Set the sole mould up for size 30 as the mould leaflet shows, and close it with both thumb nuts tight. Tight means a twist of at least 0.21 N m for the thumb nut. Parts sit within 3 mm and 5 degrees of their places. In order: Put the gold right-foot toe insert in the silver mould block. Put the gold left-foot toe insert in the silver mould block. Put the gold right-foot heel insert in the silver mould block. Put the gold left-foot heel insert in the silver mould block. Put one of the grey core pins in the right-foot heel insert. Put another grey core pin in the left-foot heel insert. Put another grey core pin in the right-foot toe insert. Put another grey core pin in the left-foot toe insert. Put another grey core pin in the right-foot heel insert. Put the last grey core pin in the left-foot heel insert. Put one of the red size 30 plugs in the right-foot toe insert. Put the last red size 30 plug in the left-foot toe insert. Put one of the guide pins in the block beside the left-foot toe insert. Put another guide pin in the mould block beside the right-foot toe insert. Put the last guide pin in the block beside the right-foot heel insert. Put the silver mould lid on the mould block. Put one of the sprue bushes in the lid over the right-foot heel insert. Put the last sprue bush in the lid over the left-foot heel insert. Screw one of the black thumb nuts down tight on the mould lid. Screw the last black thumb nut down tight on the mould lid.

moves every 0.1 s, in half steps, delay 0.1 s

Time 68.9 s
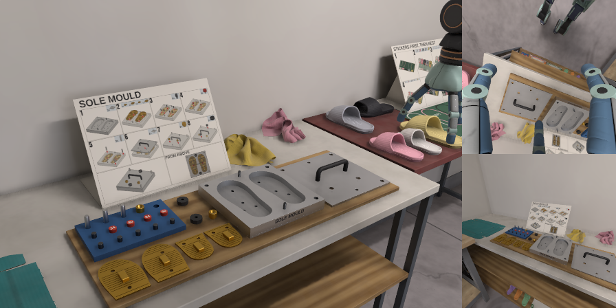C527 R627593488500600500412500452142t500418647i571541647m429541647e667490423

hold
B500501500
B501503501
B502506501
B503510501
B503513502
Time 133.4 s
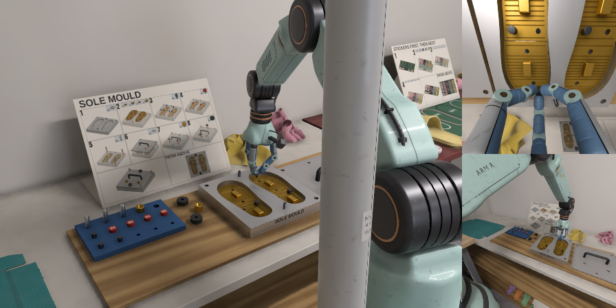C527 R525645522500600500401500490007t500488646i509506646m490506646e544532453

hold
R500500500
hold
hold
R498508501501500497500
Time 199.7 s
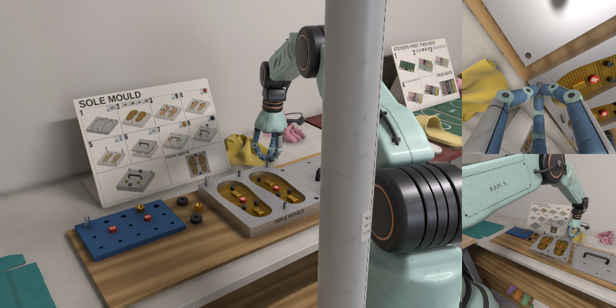C527 R533643540499600499459499409006t500490646i510505646m489506646e550547463

R500506500
hold
hold
hold
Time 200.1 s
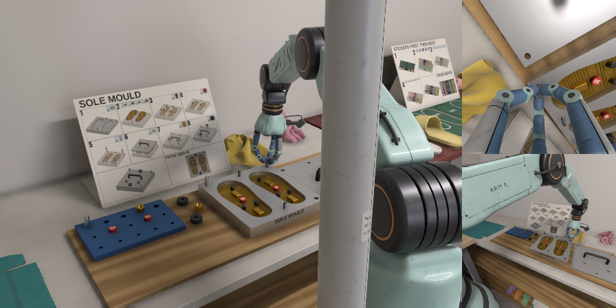C527 R533645540499600499459499409006t500490646i510505646m489506646e550548463

R500500500500504500500t500505498i492496496m508496496
Rt500501500i499500500m501500500
R500498500t500498500i502501500m498501500
R500496500501496502500t500496500i503502500m497502500
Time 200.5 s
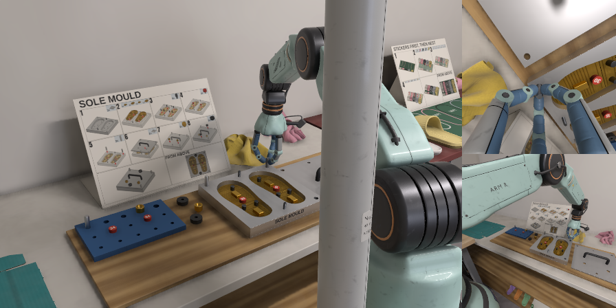C527 R533645540499600499457499410008t500489647i511506647m488507646e550548463

R500494500t500496499i504502499m497502499
R500492500
R500484500t500497500i503502500m499500500
R497476499t500496501i503502501m499501501
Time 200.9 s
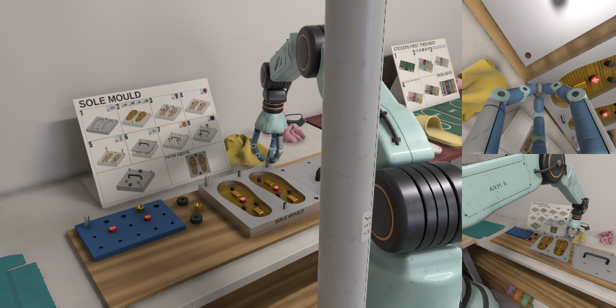C527 R533643540498600499459499409016t500485646i514508646m485509646e550547463

R487468490497504499500
R472464480499508498500i501501500
R448466466500514500500t500499500
R428476450500518500500
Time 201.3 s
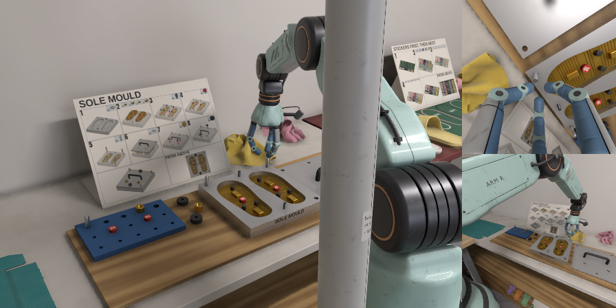C527 R529636537499600499455499411021t500482647i516509647m484509646e549543460

R419486443500522500500
R414494441500522500500m499500500
R413498440498522501500
R414498441498522501500
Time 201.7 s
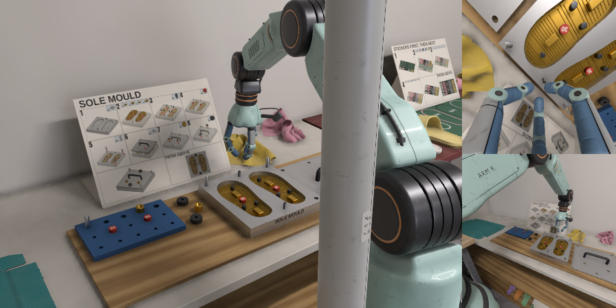C527 R511634525499600500441499419021t500481647i516509646m484509647e541534453

R416498442500524500500
R416500442500524500500
R416502441498522501500
R414500441498522501500
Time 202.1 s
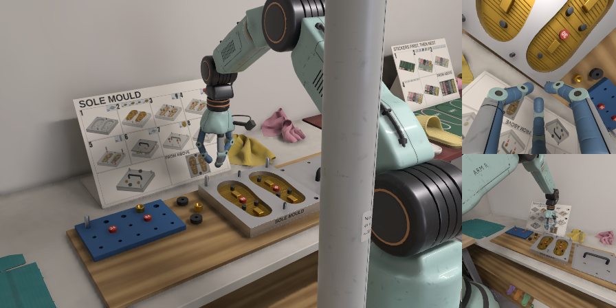C527 R492634512499600500428499431022t500481647i516509646m483509647e532531447

R414500441500522500500
R416500442500522500500
R416500441500522500500
R414500441500522500500
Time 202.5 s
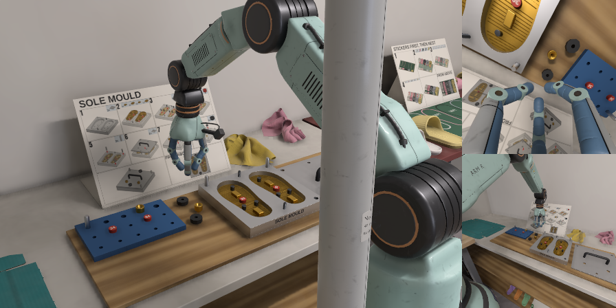C527 R474634499499600500417499444022t500481647i516509646m483509647e524530441

R414500441498522501500
R416500442498522501500
R416500442500522500500
R414500441501524502500
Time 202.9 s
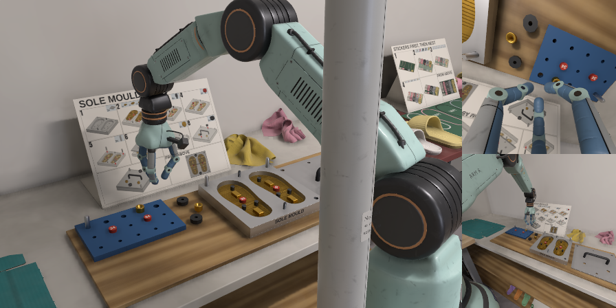C527 R456634486499600500409499458022t500481647i516509646m483509647e515533435

R413500440501524502500
R414502441500522500500
R416506442500522500500
R416512442498522501500
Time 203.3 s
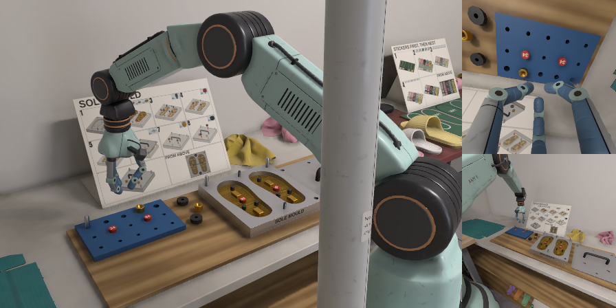C527 R437634473499600501403500475022t500481647i516509646m483509647e505538429

R422522446498520501500
R433532455501518502500
R456538469501512502500
R478534485
